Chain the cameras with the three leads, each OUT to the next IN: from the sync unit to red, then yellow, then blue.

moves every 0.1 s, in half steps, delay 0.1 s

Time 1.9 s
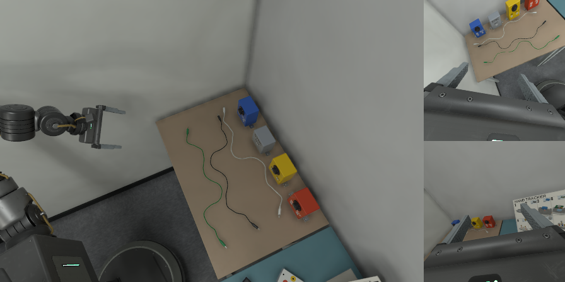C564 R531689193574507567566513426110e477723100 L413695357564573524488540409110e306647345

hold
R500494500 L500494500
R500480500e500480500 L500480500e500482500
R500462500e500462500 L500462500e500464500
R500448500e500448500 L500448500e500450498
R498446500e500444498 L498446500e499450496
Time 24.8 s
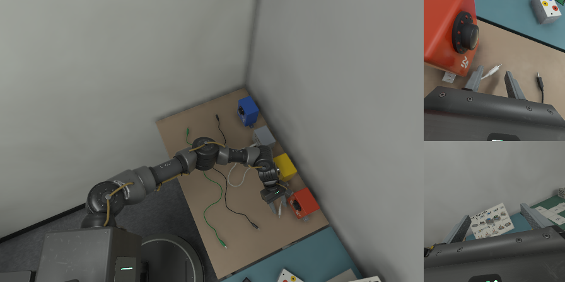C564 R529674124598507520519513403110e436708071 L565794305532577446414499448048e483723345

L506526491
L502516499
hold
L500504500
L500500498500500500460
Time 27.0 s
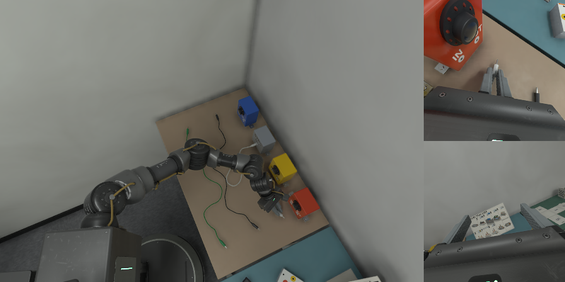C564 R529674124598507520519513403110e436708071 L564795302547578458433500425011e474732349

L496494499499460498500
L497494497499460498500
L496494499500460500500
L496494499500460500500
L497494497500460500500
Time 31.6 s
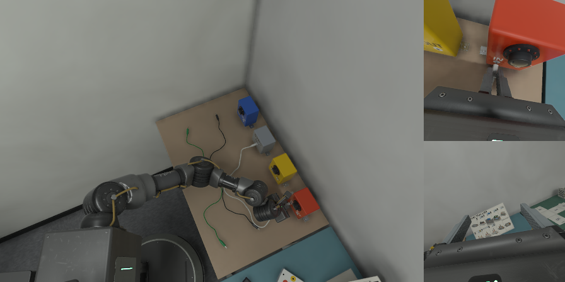C564 R529674124598507520519513403110e436708071 L572792311557578525541500409011e478742334

hold
L517498508
L528498513
L528498513
hold
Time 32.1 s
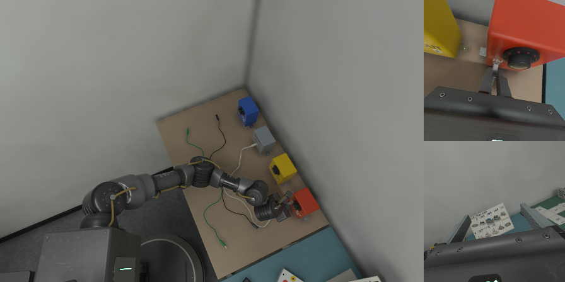C564 R528673124598507520519513403110e436708071 L573792311556579525540500408011e479741333

hold
hold
hold
L507500506
L498500501
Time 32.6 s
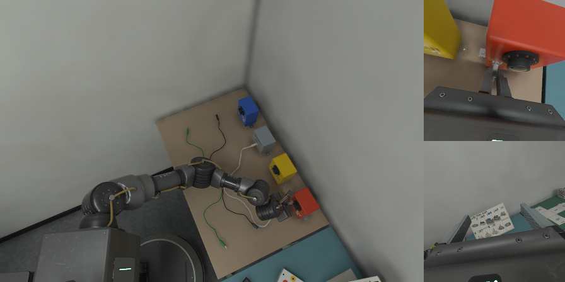C564 R528673124598507520519513403110e436708071 L574792311556579525540500409010e480740333

L496500501
hold
L498498500
hold
L498498500
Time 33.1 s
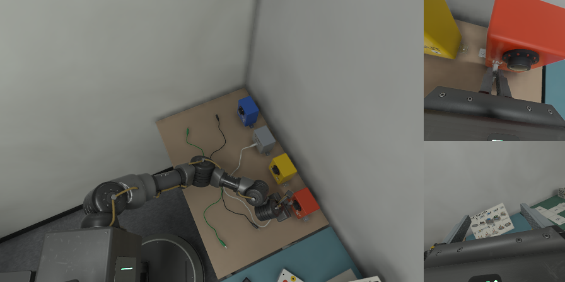C564 R529674124598507520519513403110e436708071 L574792311558578526541500409010e479741334

L498498500500500500518
hold
hold
hold
hold
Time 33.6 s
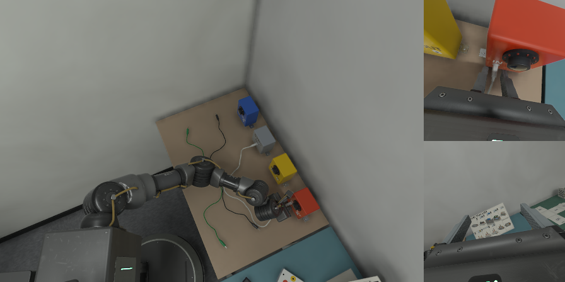C564 R529674124598507520519513403110e436708071 L573791311558578526541500409028e479741334

hold
hold
hold
L480478491
L459456482500502500500
L440442475500508498500
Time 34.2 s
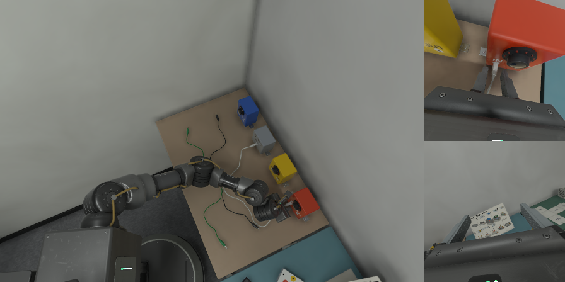C564 R529674124598507520519513403110e436708071 L571789310557578525541500409028e478741334

L432446475499514496500
L435462480499526494500e455540507
L442476484500534492500
L448488487500540492500
L448490487498542491500
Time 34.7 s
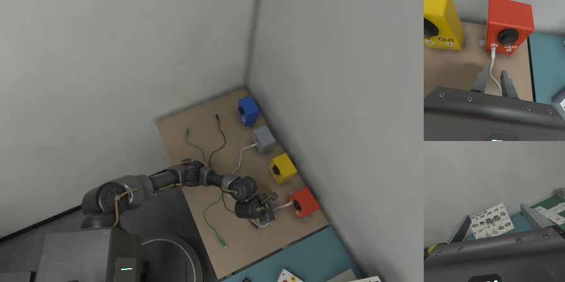C564 R529674124598507520519513403110e436708071 L557779305565575514523498403028e469750336

L446492485498544491500
L444492484499544489500
L445496482499542489500
L445500482497542489500e422500549
L448506485496542491500e424500543
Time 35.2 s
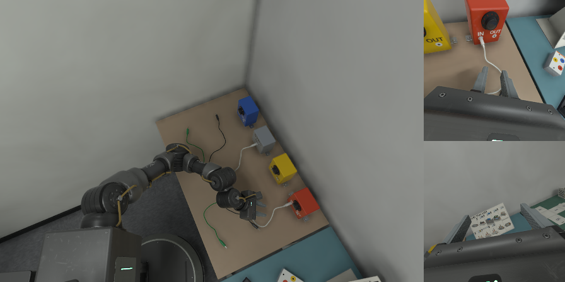C564 R529674124598507520519513403110e436708071 L544778301571569489488497401028e453749352

L448512487498544491500
L450518488499542489500
L452522486499542489500
L454528487499542489500
L456530487499542489500
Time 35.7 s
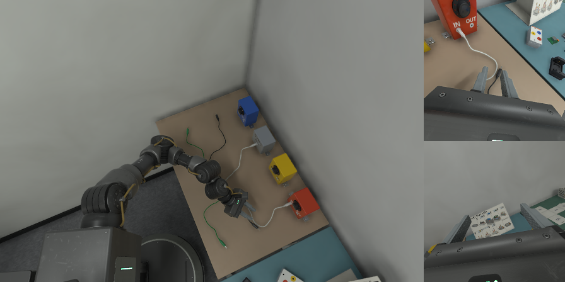C564 R529674124598507520519513403110e436708071 L530782297567562460450498413028e433748362

L464528489498536491500
L473520491498526493500
L484510496499514498500
hold
L498502500500502500500
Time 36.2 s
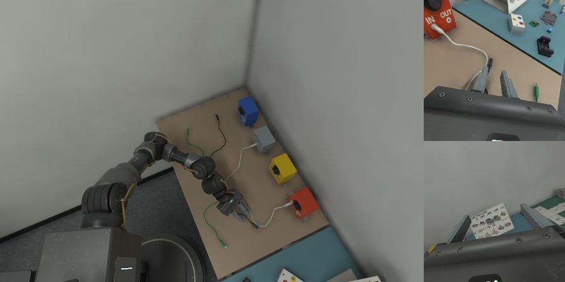C564 R529674124598507520519513403110e436708071 L524786296561559447435500424028e428747365

hold
hold
hold
L514526495
L525550490500502500500
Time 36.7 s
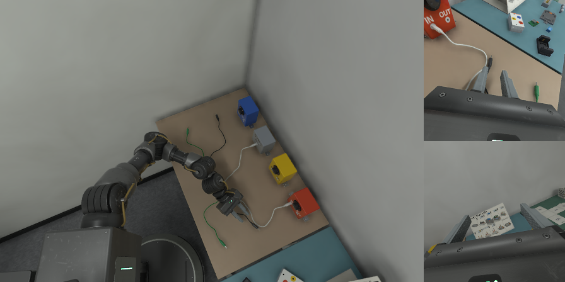C564 R529674124598507520519513403110e436708071 L524787296561559447434500425028e428746365

L526560486
L519550490500502500500
L510532494
L505518497
L513506497
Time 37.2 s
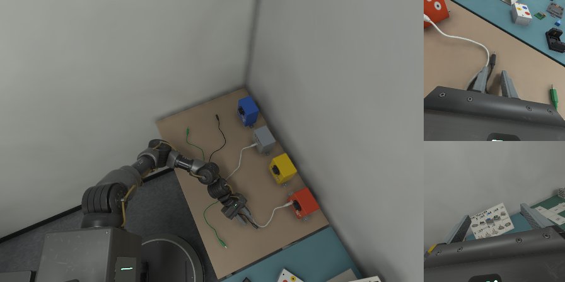C564 R529674124598507520519513403110e436708071 L529798293560559446433500426028e431752359

L524502494
L532500487
L533500481
L528500478
L520500476
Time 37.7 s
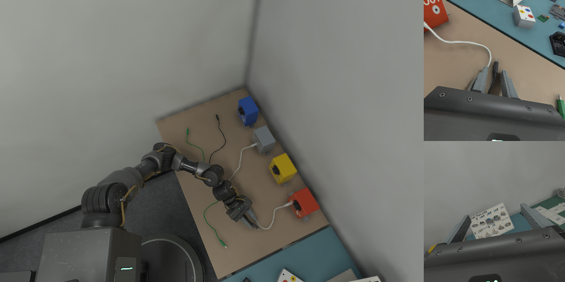C564 R529674124598507520519513403110e436708071 L535798290560559446433500426028e436754356

L512500484
L507502489
hold
hold
hold
L500500500500500500472
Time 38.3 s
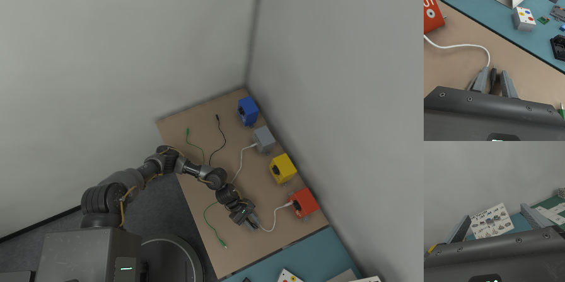C564 R529674124598507520519513403110e436708071 L538799288560559446433500426028e440755353

hold
hold
hold
hold
hold
hold
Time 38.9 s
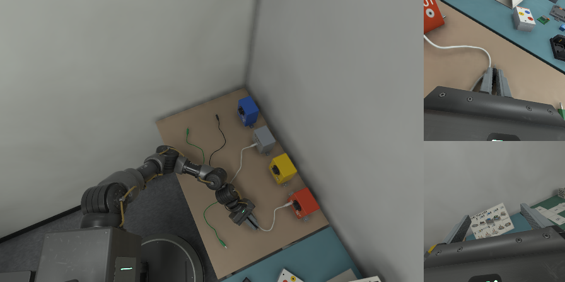C564 R529674124598507520519513403110e436708071 L538799287560559446433500426010e440755353

hold
L506484501500498500500
L510468502500492500500
L514458503500480500500
L514462503500468500500
L521468505500462500500e494524476
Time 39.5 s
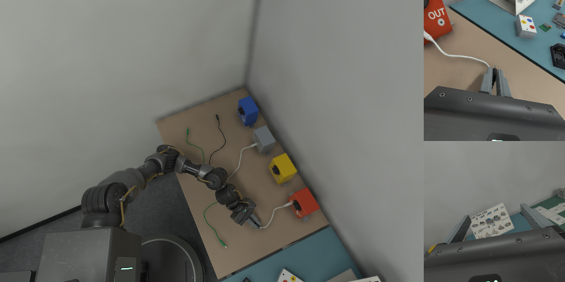C564 R529674124598507520519513403110e436708071 L540793288564559451440500420010e440754353

L527474507500460500500
L535480507500460500500
L537488507500458500500
L539494508500458500500
L539498510500458498500
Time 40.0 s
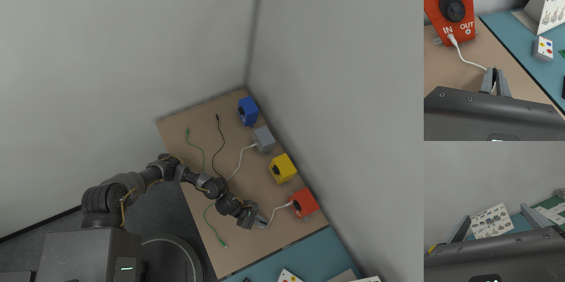C564 R529674124598507520519513403110e436708071 L547788290577559475469500405010e441760346

L539498510500458498500
L539500510500460500500
L539502508500460500500
L541502508502460500500
L539504510502458500500
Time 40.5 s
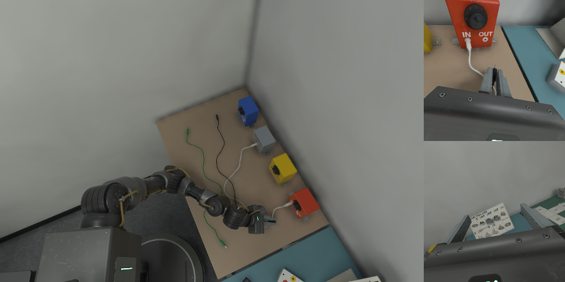C564 R529674124598507520519513403110e436708071 L557788292581559502503499400010e446766333

L540502512502458500500
L538506512500458500500
L541506510500460500500e575472453
L538512512500470500500e555482452
L537514509500482498500e533492459
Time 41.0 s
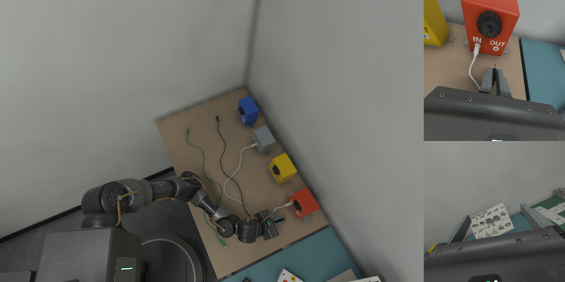C564 R529674124598507520519513403110e436708071 L566789294575559529536500407010e463761324

L525512508
L509506504500498500500
hold
hold
R500500500
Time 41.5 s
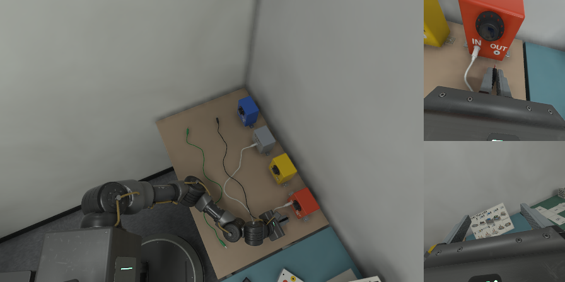C564 R529674124598507520519513403110e436708071 L570791296574559533541500409010e467760319

L513500505
L535500517
L544498521
L535498517
L524498510
L520500509
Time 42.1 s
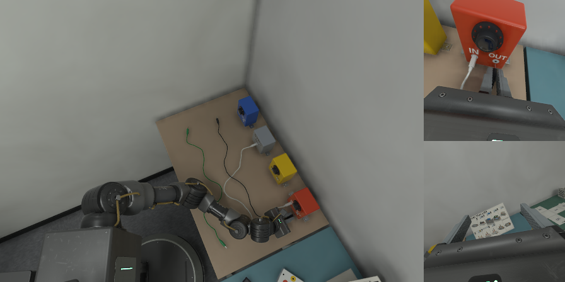C564 R529674124598507520519513403110e436708071 L577792299574559533541500409010e469759316

L517500506
hold
hold
hold
L502500500
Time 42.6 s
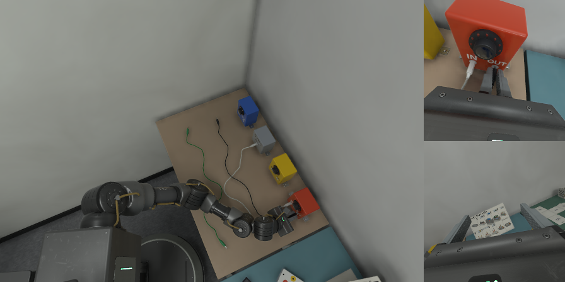C564 R529674124598507520519513403110e436708071 L580791300573559533541500409010e471758315

L504500501
L513500505
L522500510
L522500510
hold
hold
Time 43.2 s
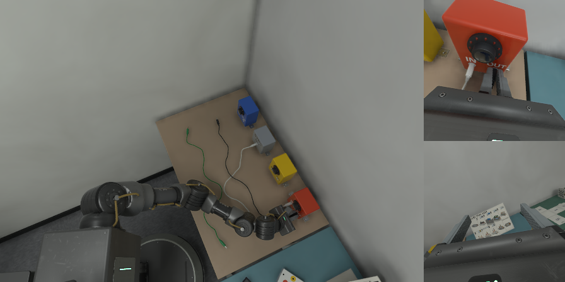C564 R528674124598507520519513403110e436708071 L581791301573560533541500409010e472758314

hold
L506500501
L499500498
hold
L499500498
hold
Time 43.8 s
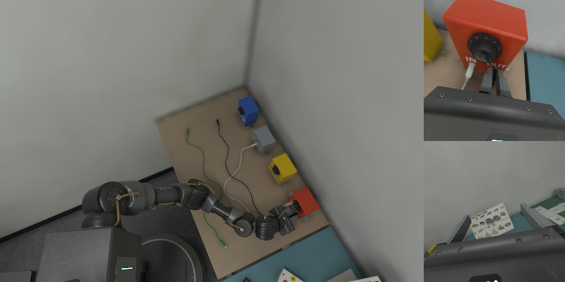C564 R529674125598507520519513403110e436708071 L581792301574559533541500409010e471758315

hold
hold
L499500498500500500518
hold
hold
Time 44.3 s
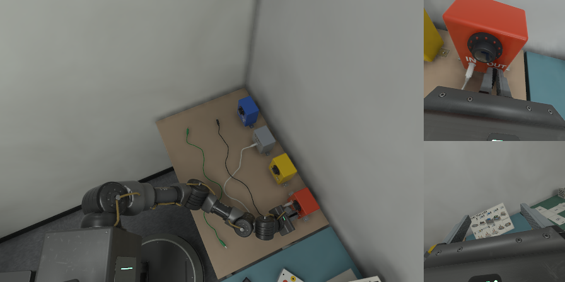C564 R529674125598507520519513403110e436708071 L581792301574559533541500409014e471758315

hold
hold
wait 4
L482476491500500500513
L462454488
L439444506500498500500e483496553
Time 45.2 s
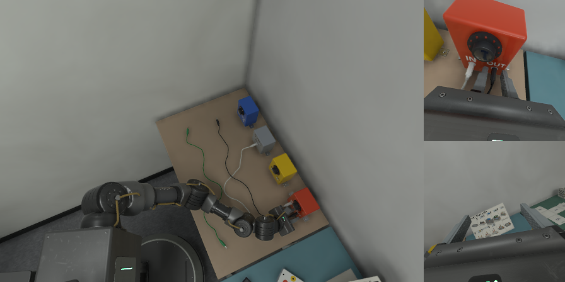C564 R529674124598507520519513403110e436708071 L580790300574559533541500409034e471758316

L423450535500492500500e478486573
L415466568502486500500e478474591
L418480589502480499500e481458600
L421490602502476499500e485448601
L420490606500476500500
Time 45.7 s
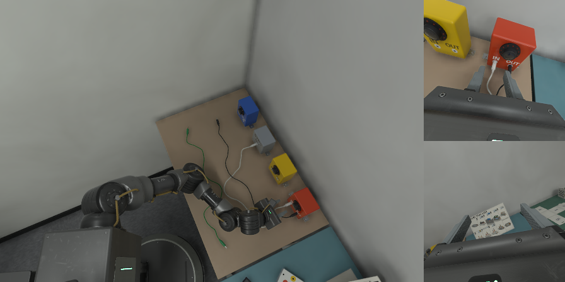C564 R529674124598507520519513403110e436709071 L563780309571558539547500412041e466753334

L420492606500476500500
L422492608502476500500
L424494609502474500500
L424494607502474500500
L422496607500474498500e467434566
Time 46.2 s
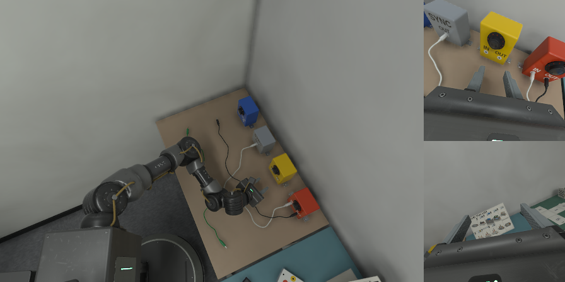C564 R529674124598507520519513403110e436708071 L544778334563557552563501423041e462737356

L422496608500476498500e459446560
L423500605502476500500
L422502607502476500500
L425504605502476500500
L425508603500476500500e418502533
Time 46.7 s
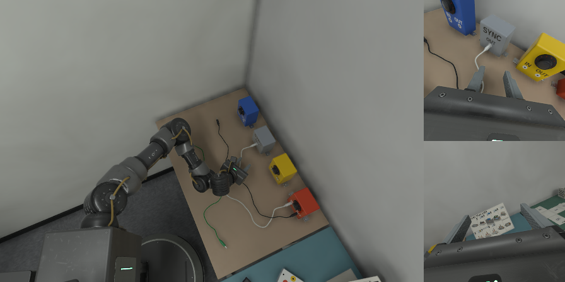C564 R529674124598507520519513403110e436708071 L525778360552556564578500437041e452724371

L426512601500478498500e410520523
L428516600502478499500e409538511
L436518591502480499500e413554495
L445518581502482500500e412564482
L449520574502482500500e407566475
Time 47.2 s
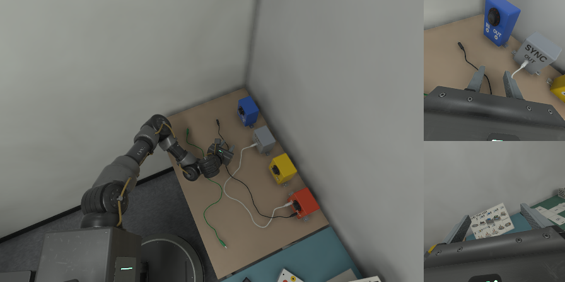C564 R529674124598507520519513403110e436708071 L508780383540556573588500452041e430731375

L444520579502482499500e402558472
L441522582502482499500e409550469
L444522577502482499500
L452518569500484498500
L468512546500490498500
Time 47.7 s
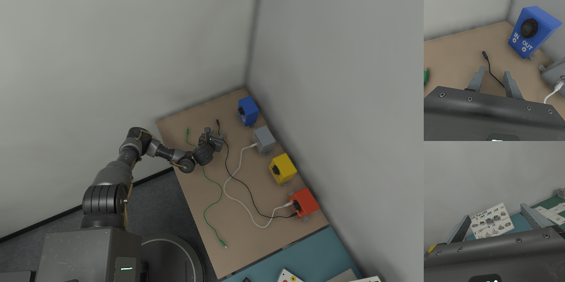C564 R529674124598507520519513403110e436708071 L494786402528555579594501466041e409744368

hold
hold
hold
hold
L509510523500498500500
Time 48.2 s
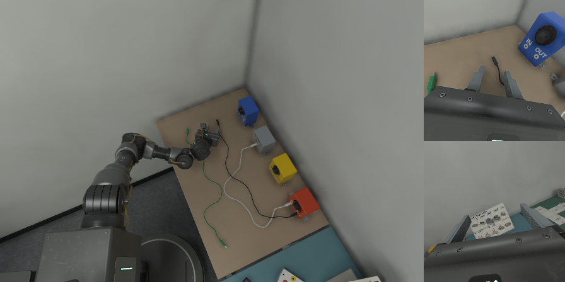C564 R529674124598507520519513403110e436708071 L490787408525554580595500470041e404748365

L518520546500496500500
L526534568500496500500
L531540576500496500500
L524542562
L515536539
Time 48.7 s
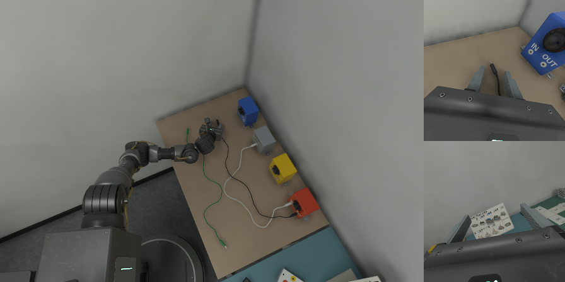C564 R529674124598507520519513403110e436708071 L494793419523554581596500473041e409755358

L506526518
L501516504
L500508500
hold
hold
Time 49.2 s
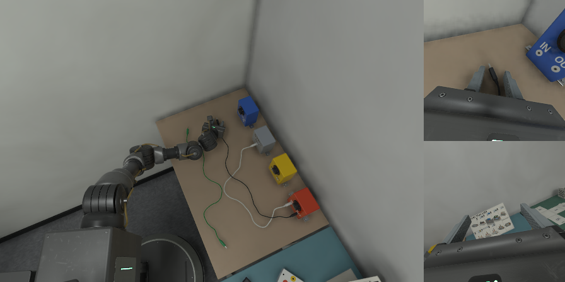C564 R529674124598507520519513403110e436708071 L496799424523554581596500473041e413758356

L500500500500500500460
hold
hold
hold
hold
hold
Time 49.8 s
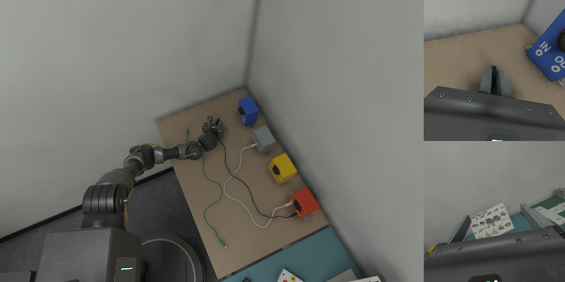C564 R529674124598507520519513403110e436708071 L496799424523554581596500473011e413758356

hold
hold
L506480491500502500500
L514458479500506500500e494494507
L530438454500516500500e486492507
L542436430500526500500
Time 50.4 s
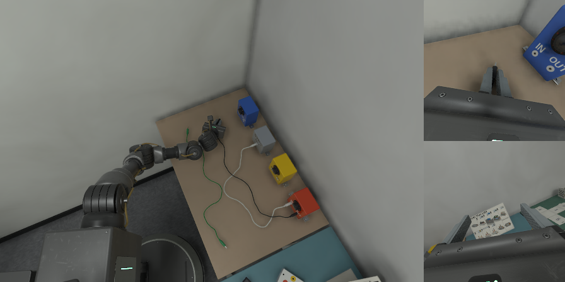C564 R529674125598507520519513403110e436708071 L498795423524554580596500471011e412757357

L555448411500532500500
L562468400500536500500
L566486393500536500500e506508491
L568492389500536500500e512514486
L568498389500536500500e518516484
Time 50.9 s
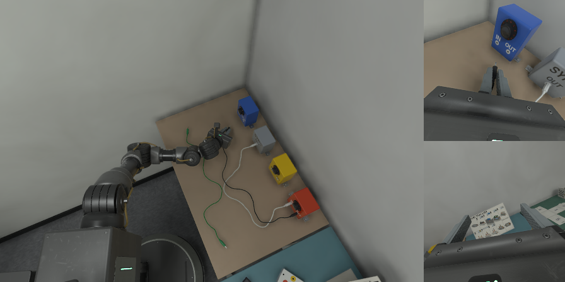C564 R529674124598507520519513403110e436708071 L510785402543555572585501448011e410756358

L567500389500536500500e521516482
L567502389498536500500
L567502389499536498500
L568504391500536498500
L568508391500536500500e534520471
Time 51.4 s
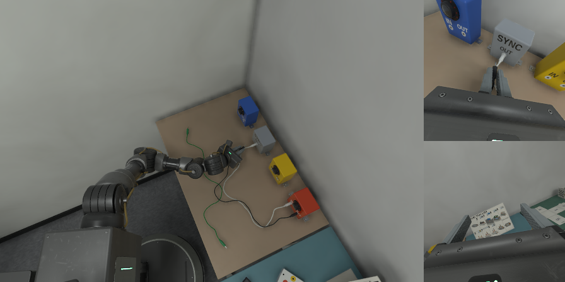C564 R529674124598507520519513403110e436708071 L527784375563555556567500425011e416760353

L570514392500536500500e538524464
L567522397498534500500e538524462
L557528417500526500500e537518468
L545530443500516500500
L526522471500508500500
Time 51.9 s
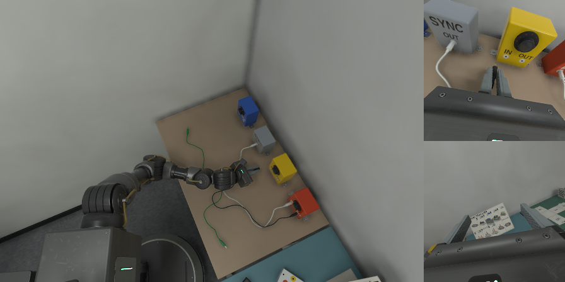C564 R529674124598507520519513403110e436708071 L543788350575554537544500410011e426764346

hold
L500500500
hold
hold
hold
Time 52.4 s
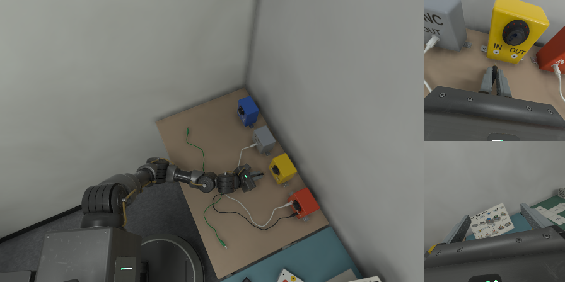C564 R529674124598507520519513403110e436708071 L546791346577554534540500409011e428765344

hold
L500500502
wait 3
L522500512
L542500521
L544500521
L530500513
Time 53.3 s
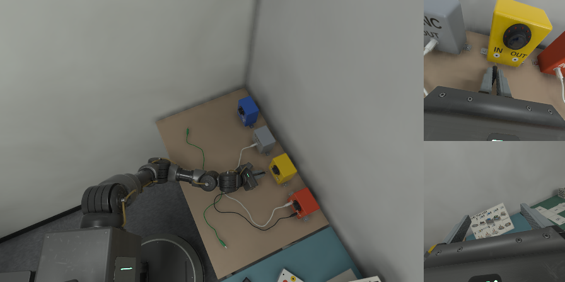C564 R529674124598507520519513403110e436708071 L550791348577554534541500409011e431765343

L520500509
L518498509
L513500505
hold
hold
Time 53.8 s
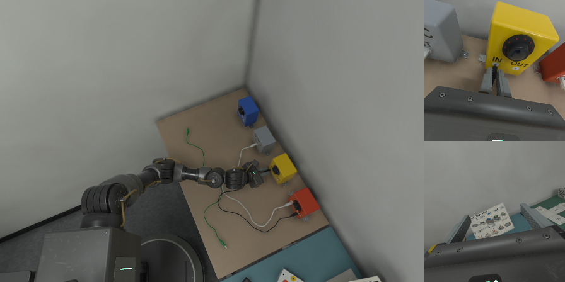C564 R529674124598507520519513403110e436708071 L555791351577555534540500409011e436764343

hold
hold
L515500508
L524500512
L524500512
L517500508
